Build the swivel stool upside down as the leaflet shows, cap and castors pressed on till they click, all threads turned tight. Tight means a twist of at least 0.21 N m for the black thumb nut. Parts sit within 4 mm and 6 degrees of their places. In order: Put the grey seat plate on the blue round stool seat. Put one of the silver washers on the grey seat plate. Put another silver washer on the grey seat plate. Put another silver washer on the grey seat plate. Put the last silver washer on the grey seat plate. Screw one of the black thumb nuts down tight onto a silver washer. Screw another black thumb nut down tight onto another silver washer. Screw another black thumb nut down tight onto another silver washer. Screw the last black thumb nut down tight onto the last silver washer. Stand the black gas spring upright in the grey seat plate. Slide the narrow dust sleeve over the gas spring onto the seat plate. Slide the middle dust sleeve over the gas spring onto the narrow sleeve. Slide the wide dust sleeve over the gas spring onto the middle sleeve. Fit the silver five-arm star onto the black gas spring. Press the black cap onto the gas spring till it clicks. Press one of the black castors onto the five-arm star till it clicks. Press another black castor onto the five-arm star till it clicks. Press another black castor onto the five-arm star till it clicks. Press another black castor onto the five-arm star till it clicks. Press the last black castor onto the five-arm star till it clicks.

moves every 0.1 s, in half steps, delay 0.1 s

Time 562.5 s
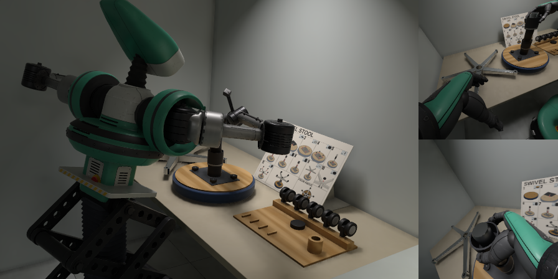C517 R514621696434552555564500577070t515504624i524588625m506589625r489543556l478542551e555594569 L395635739524588458413500450096t515512623i521394624m504394625r488393622l472396602e339576672

R500562500
R502572500e494538500
R500564498e494534500
R500544498e494526500
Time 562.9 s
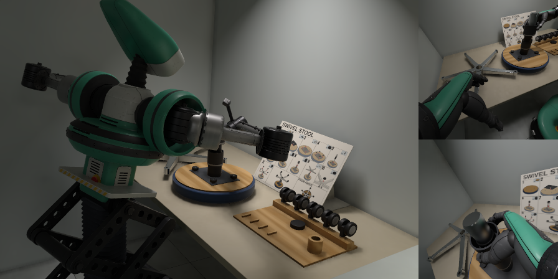C517 R514632696434552555564500577070t515504624i524588625m506589625r489543556l478542551e554600569 L395635739524588458413500450096t515512623i521394624m504394625r488393622l472396602e339576672

R500522500500502500500e496514500
Re498504500
hold
hold
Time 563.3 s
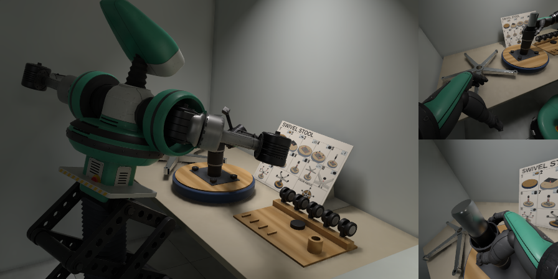C517 R514639696435551555565500576070t515504624i524588625m506589625r489543556l478542551e553604569 L395634739524588458413500450096t515512623i521394624m504394625r488393622l472396602e339576672

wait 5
R500500500
R500504500
R500506500
R500508500
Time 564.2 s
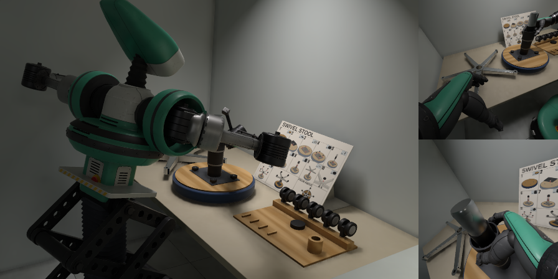C517 R514639696435552555565500576070t515504624i524588625m506589625r489543556l478542551e553604569 L395635739524588458413500450096t515512623i521394624m504394625r488393622l472396602e339576672

R500508500
R500508498
R500508500
R500508500
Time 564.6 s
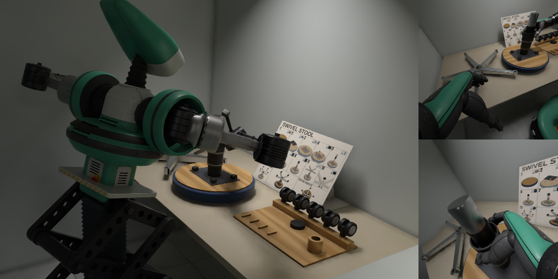C517 R514641696435552555565500576070t515504624i524588625m506589625r489543556l478542551e553605569 L395635739524588458413500450096t515512623i521394624m504394625r488393622l472396602e339576672

R500508500
R500506500
hold
hold
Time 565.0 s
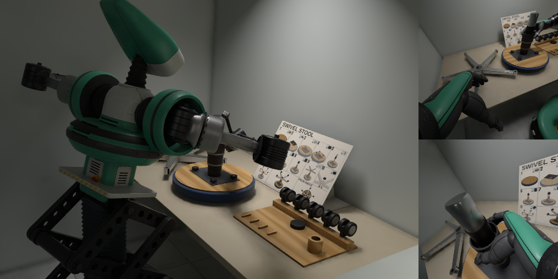C517 R514642696435551556565500576070t515504624i524588625m507589625r489543556l478542551e553606569 L395634739524588458413500450096t515512623i521394624m504394625r488393622l472396602e339576672

hold
Lr500502500
Li501500500m501500500r500520501l501508504
Li502500500r501552487l503537506
Li502500500m502500500r502561457l507561486
Lr502539448l506551460
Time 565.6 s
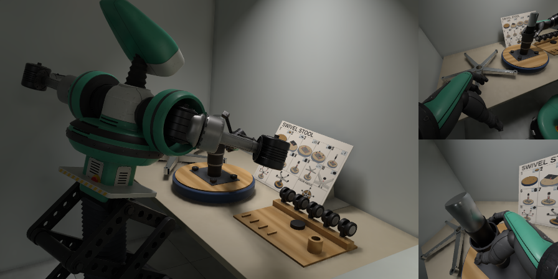C517 R514642696435551556565500576070t515504624i524588625m507589625r489543556l478542551e553606569 L395635739524588458413500450096t515512623i523395624m505394625r488435615l474423609e339576672

Lr502512463l504524457
Lr501501489l500503476
Lr500500498l500500492
Rt500518500i499490500m500492500 L502500502r500500498
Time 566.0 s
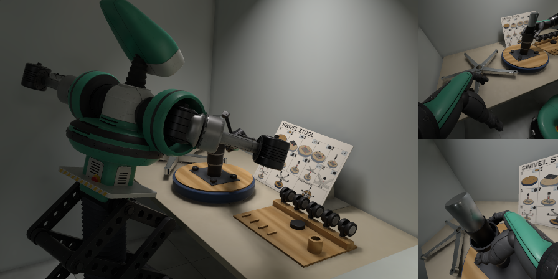C517 R514642696435551556565500576070t515504624i524588625m507589625r489543556l478542551e553606569 L395635739524588458413500450096t515512623i523394624m506394625r490460569l479461564e339576672

Rt500506500i500497500m500497500 L514502509r500499497l500500496
R500504498t500499500i500501500m500501500 L533506520r500500498l500499497
Rt500499500i500501500m500501500 L562514537r500500499l501500498
R502500498t500499500i500502500m500502500 L585520552500498500500l500500499
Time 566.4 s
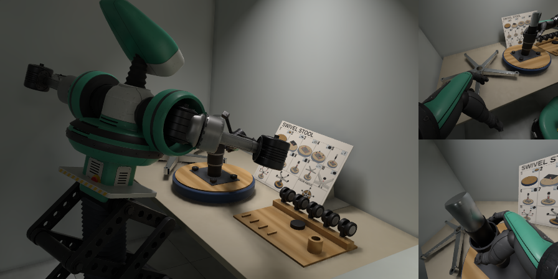C517 R514643696435551556565500576073t516502624i524589625m507590625r489543556l478542551e553607569 L400635742524588458413500450096t515512623i523394624m506394625r490460567l478461560e340577674

R514492491t500498500i500502500m500502500 L601526563502488504500
R525486481t500495500i500506500m500505500r500499501l500499501 L608530567506476506500
R536480468r500499502l500499504 L610532567508466506500
R540472462t500498500m499503500r500500505l500499503 L610538567508462508500
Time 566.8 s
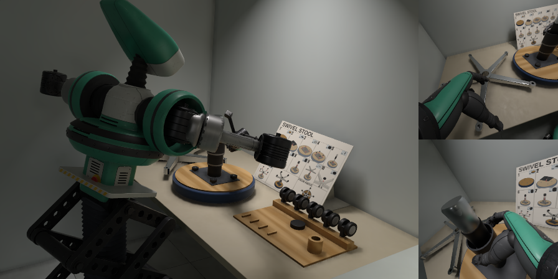C517 R518641693435552555565500576081t515498624i524594625m507594625r490542556l478541552e553604567 L421641756526589462419499441096t515512623i523394624m506394625r490460566l478461560e350584687

R531450474500498498500i499501500r500499504l501498503 L605550565508458508500
R517432485498498496500r500499506l501498503 L601564561508456508500
R513420475496496492500l501499503e507414478 L595576557508458508500
R522422451491492488500r500499504e502406456 L591582551510460507500
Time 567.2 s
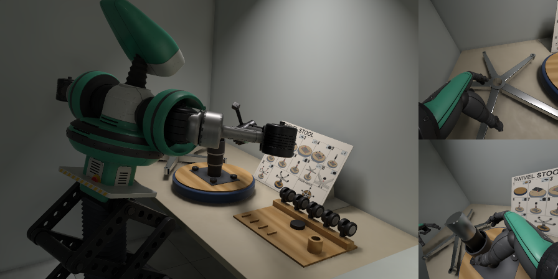C517 R524630688435554555564499577084t515497624i524596625m506596625r490541563l478539557e556594561 L443653770531592474440497420096t515512623i523394624m506394625r490460566l478461560e361592696

R538444420491492488500r500500502l501500502e494432422 L580580546510462507500
R549474395492494490500e485474397 L570574538508468508500e577528526
R556494383493494490500r500500501e474506385 L551556527506476506500
R558502383495494490500e464520384 L531534520506482504500
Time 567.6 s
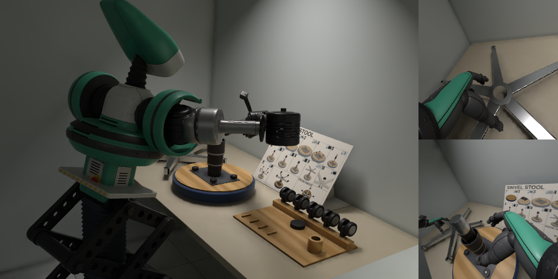C517 R533621670438562549561499579084t515497624i523596625m506596625r490540566l479538559e555581546 L459669779531594485461498408096t515512623i523394624m506394625r490460566l478461560e378600703

R558506381493494490500 L510518509
R558508381492492490500
R558510383492492490500 L498500502
R558510385493492490500
